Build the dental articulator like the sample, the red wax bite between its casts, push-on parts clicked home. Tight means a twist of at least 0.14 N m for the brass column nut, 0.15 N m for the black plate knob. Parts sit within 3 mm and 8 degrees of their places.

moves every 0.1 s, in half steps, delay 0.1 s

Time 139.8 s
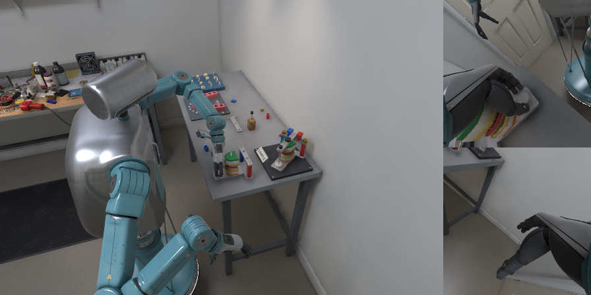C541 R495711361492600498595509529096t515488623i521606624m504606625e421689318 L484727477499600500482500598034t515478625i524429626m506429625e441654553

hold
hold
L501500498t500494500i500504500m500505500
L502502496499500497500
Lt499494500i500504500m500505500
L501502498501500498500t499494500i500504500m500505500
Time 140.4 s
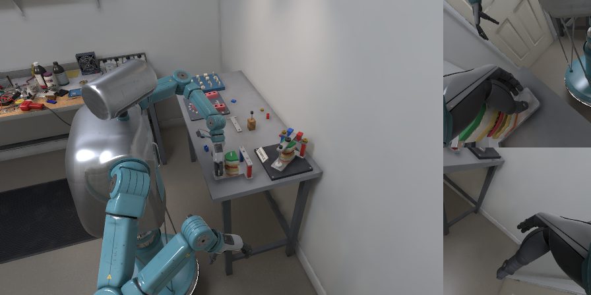C541 R495711361492600498595509529096t515488623i521606624m504606625e421689318 L484728477499600499483501598023t515472625i523433625m506434625e441654553

Lt500495500i500504500m500505500
Lt500494500i500504500m500505500
Lt500494500i500505500m500505500
Lt500494500i500505500m500505500
Lt500494500i500505500m500506500
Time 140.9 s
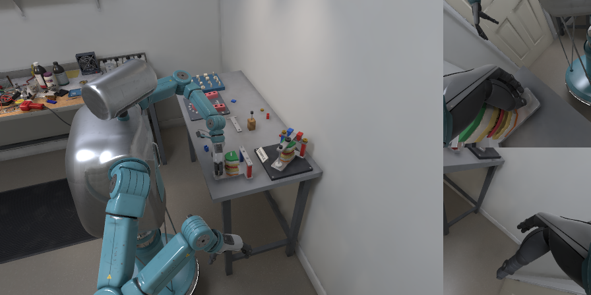C541 R495711361492600498595509529096t515488623i521606624m504606625e421689318 L484728477500600500483500598007t515463625i524440625m506442626e442654553

L500502500t500494500i500505500m500506500
L499504502t500495499i500505500m500506499
L499506502i500505500
L500510500i500505500m500502500
L498514499t501491497i499504498m500504498
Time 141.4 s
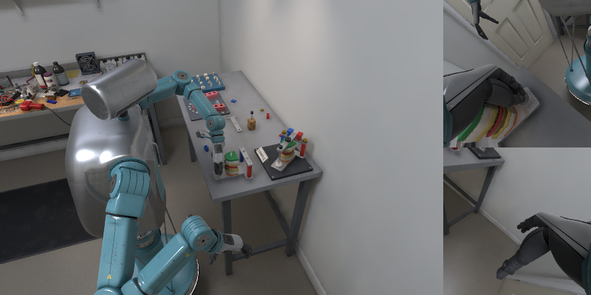C541 R495711361492600498595509529096t515488623i521606624m504606625e421689318 L484728477500600500482500598000t516458625i524447626m506448625e441654553

L498518499t502477490i498509495m499511494
L499524502t504464481i496515492m498516490
L498526499t505463479i496515492m498516490e504508495
L499528497m498514491
L498528495
